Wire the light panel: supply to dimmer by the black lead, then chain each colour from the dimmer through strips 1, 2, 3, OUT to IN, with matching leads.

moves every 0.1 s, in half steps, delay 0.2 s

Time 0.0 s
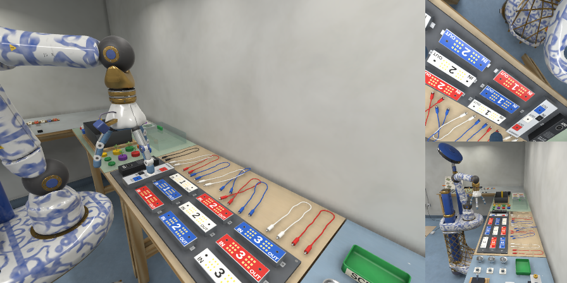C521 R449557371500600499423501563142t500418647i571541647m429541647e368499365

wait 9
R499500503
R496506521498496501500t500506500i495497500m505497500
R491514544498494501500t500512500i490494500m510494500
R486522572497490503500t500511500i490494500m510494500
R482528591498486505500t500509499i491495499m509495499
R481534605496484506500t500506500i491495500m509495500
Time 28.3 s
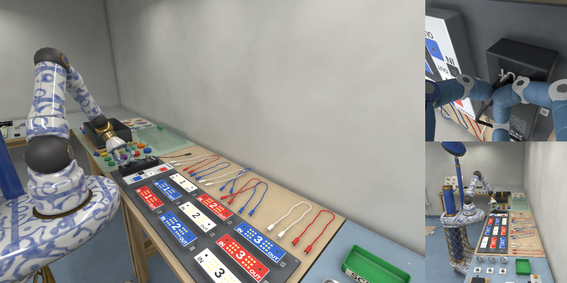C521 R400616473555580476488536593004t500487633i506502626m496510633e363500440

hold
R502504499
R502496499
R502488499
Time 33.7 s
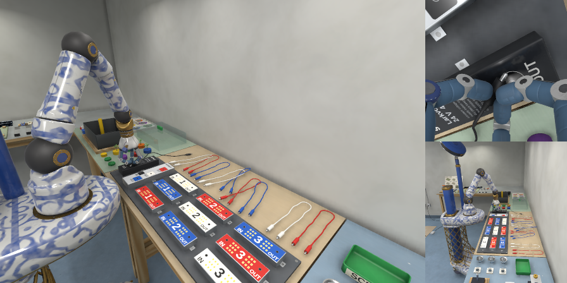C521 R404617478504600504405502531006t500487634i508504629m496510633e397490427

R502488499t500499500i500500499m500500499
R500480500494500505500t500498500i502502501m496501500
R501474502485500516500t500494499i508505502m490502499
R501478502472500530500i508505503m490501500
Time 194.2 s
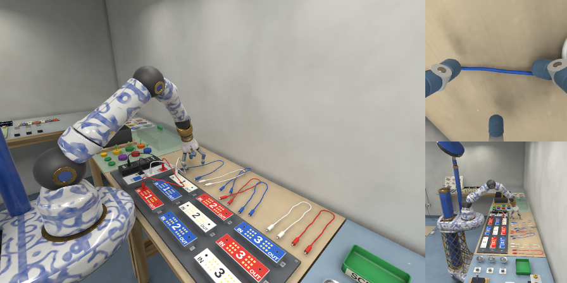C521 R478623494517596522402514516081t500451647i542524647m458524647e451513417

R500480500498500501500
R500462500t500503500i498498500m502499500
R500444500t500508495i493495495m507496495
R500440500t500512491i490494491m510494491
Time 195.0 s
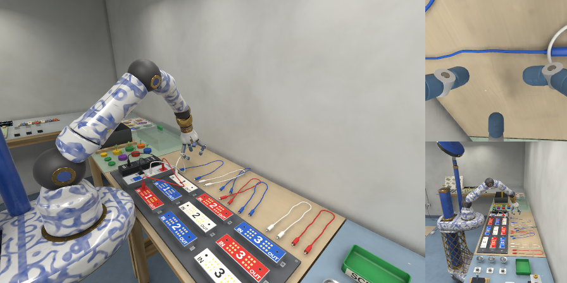C521 R478609494517596522402514516054t500465637i530517637m470517637e450507412

Ri495497499m505497499
Rt500502500i496498500m505497500
Rt500505500i496498500m504498500
Rt500507500i496498500m504498500
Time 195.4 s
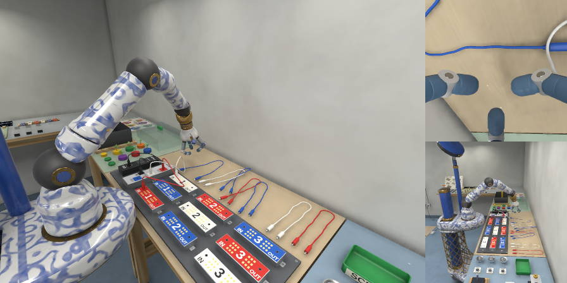C521 R478608494517596522402514516034t500472633i521512632m479512632e450507412

Rt500505500
Rt500504500
R501500497498500501500t500500499i498499499m502499499
R510498482491502509500t500500499i499500500m500499500
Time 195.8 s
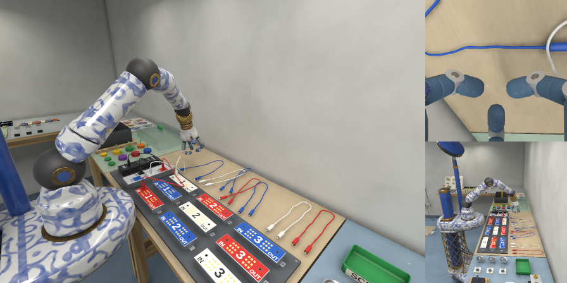C521 R478608494517596522402514516024t500479633i517510632m483510632e450507412

R522498462482506519500t500501499i498499499m502499499
R537498435468512532500t500504499i496497498m505497498
R546498413457514541500t500500501i501500501m500500501
R552510406453516546500t500500501
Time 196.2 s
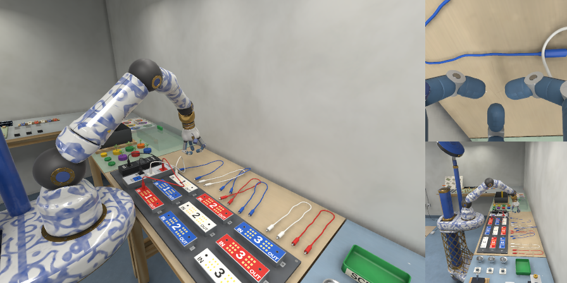C521 R481608488509599512402507518021t500480632i515509632m485509632e455511410

R555528407452514544500
R535556432461510535500
R508578464475504522500
R484568479481500517500
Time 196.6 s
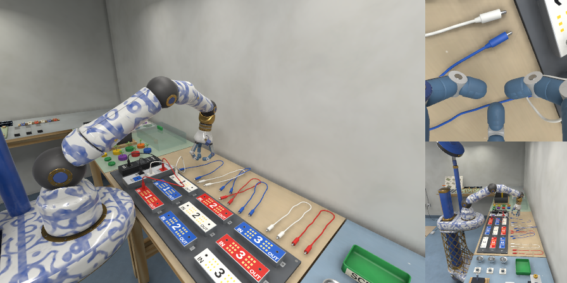C521 R491611468479596481406485530021t500481632i516509633m485509633e466528414

R475542478483500516500
R481516482488500512500
hold
hold
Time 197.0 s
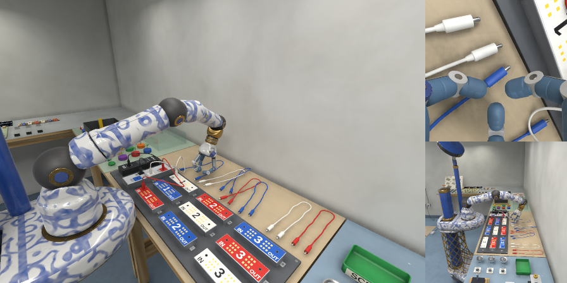C521 R487623463466589469409477534021t500481632i516509633m484509633e468539417

hold
R499510498
R498518496
R499520498
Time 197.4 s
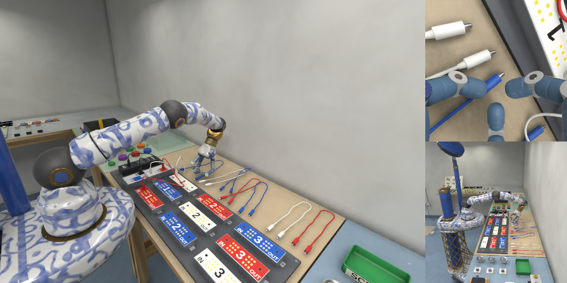C521 R487623462465588468409476534021t500481632i516509633m484509633e468539418

R497516503500502500500
R493510508
R488506512
R485502516500504500500
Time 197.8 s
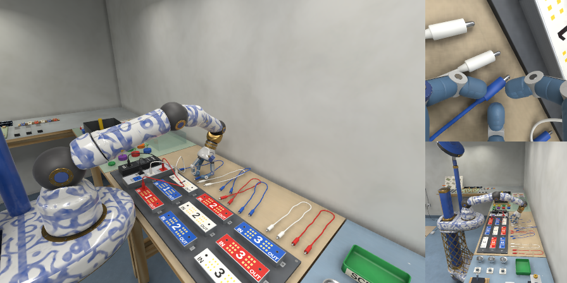C521 R486627463465588468409476535021t500481632i516509633m484509633e468541418

R485500516500510500500
R491496509
R498492501
R504490498
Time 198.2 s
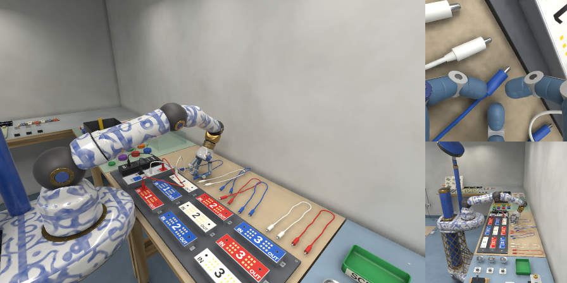C521 R483627466464588470411477538021t500481632i516509633m484509633e468541419

R504492498
hold
R499498498
hold
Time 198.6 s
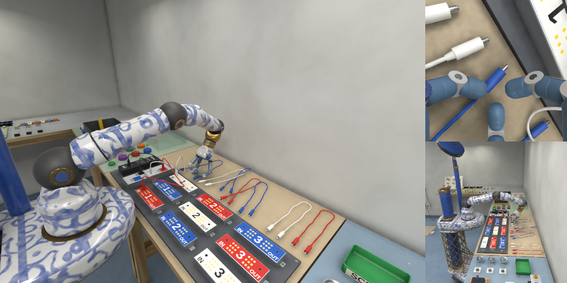C521 R484626465464588470411476538021t500481632i516509633m484509633e468541419

hold
hold
R500502496499492498500
R499504494499482498500
R499504492500478500500
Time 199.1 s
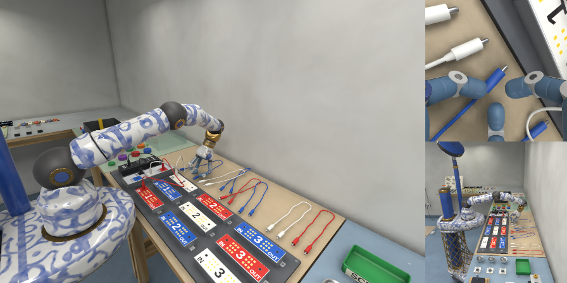C521 R484626465464588470411477538021t500481632i516509633m484509633e467540419

R499504494500480500500
R500506496500488500500
R501508497
R500510496
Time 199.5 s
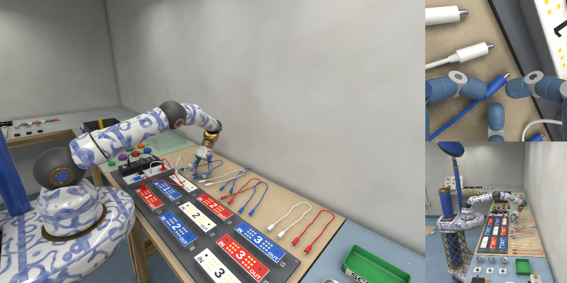C521 R484626464469588465406477525021t500481632i516509633m484509633e467540420

R499510494
R500510496
R499510498
R500498500m499500500
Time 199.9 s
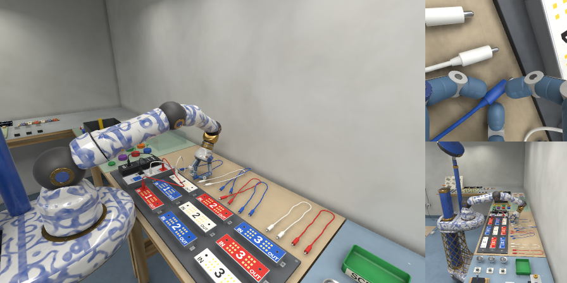C521 R484629463469588465406477525021t500481632i516509633m484509633e467541420

hold
hold
hold
hold
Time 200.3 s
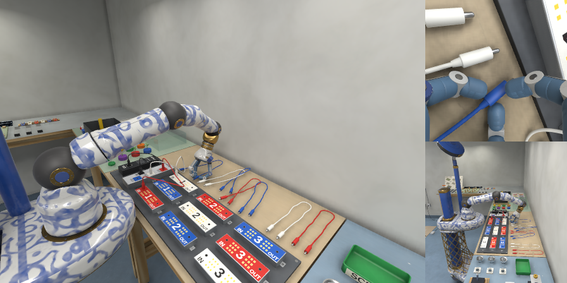C521 R484628463469588465406477525021t500481632i516509633m484509633e467541420

hold
R500508500
R500514500
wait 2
Rt500501502i497499500m501498501
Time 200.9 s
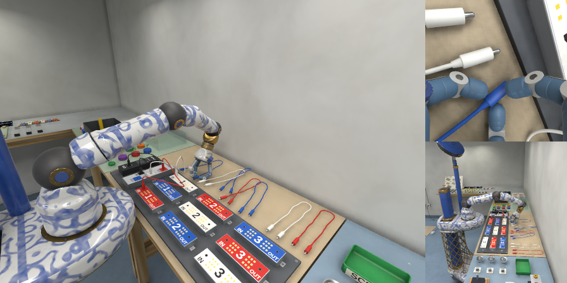C521 R484629463470588465406477525021t500482631i517509633m485510632e467541420

R498512501t500504501i496498500m503497501
R497514499
R497514499t500504501i495497500m499499501
Rt500503501
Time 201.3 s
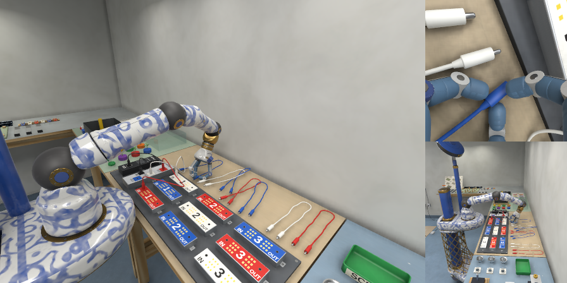C521 R484629463470589465406478525018t500485632i517509633m487509632e467541420

hold
Rt500500499i498500499m501498499
Rt500502498i494498497m504496497
Rt500504497i491496495m508495495
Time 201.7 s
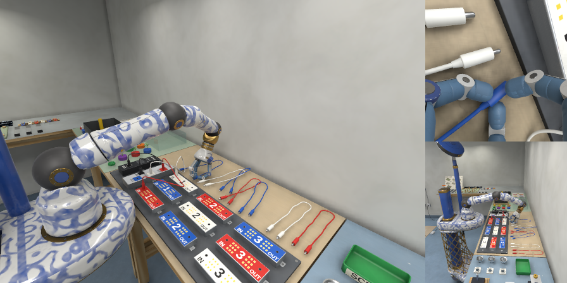C521 R484629463469588465406477525015t500488632i517509633m487509632e467541420

R498514501t500505497i491495495m508494495
Ri495496498
Ri496497499
R497514499i498499501
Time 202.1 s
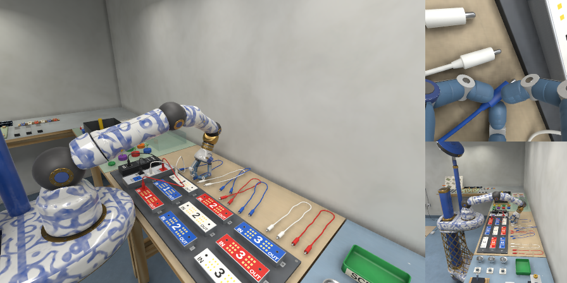C521 R484629463470589465406478525009t500489631i510506627m489509631e467541420

hold
hold
hold
hold
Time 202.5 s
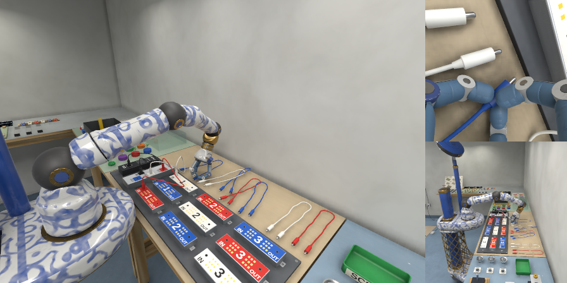C521 R484629463470589465406478525007t500489631i507504626m489509631e467541420

R498502501
R498492501t500504498i501500503m506494496
R497480499t500504498i502501503m505494496
R499472498t500503498i503501503m503495497
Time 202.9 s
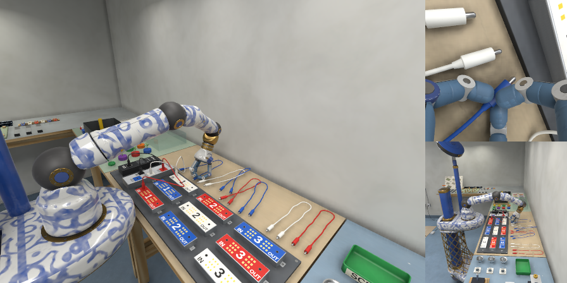C521 R484629463470589465406478525007t500488631i507504626m490509632e467541420

R500468500t500502499i503502503m502496498
R501472502
R500482500i501501501
hold
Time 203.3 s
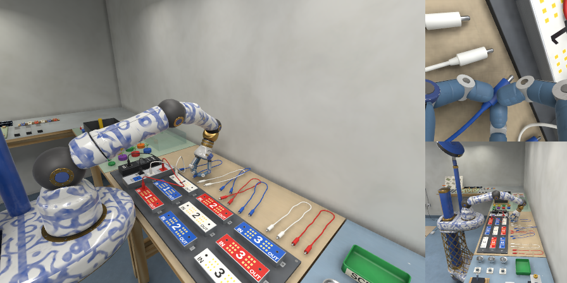C521 R484624463469588465406477525008t500488632i509505629m489509632e466537419

hold
hold
R498474505508498494500i499499499m502497498
R497446512518498487500
